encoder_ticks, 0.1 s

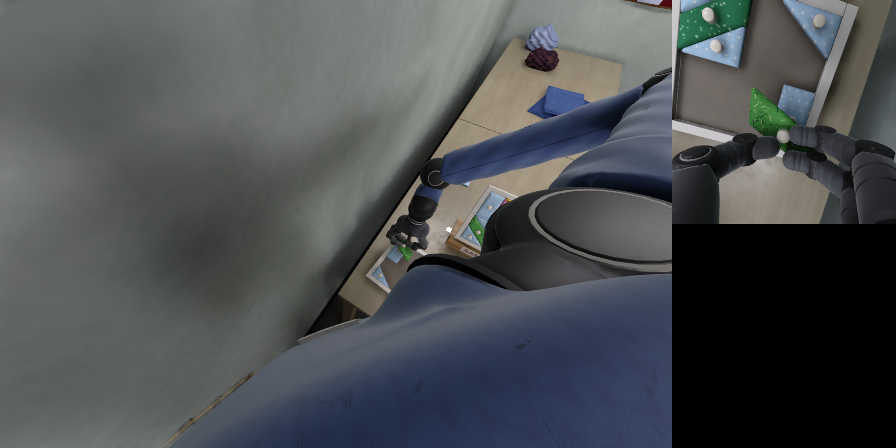R joints 65 81 -112 125 -51 -28 92, 370 -495 64, 0 0 -100, 84 54 0, 5, tips 0 -16 159, 15 14 160, -15 9 160. Torso joints 903. Base. Head -30 58. Camera 113 -45 930, 46 -26 -85, -50 -87 0
2791,2973,771,3467,1469,1726,3091,5,0,-16,159,15,14,160,-15,9,160,903,0,0,2048,1707,2705

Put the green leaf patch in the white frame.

2774,2937,758,3517,1463,1669,3208,3,0,-15,158,15,13,160,-15,10,160,903,0,0,2048,1707,2705
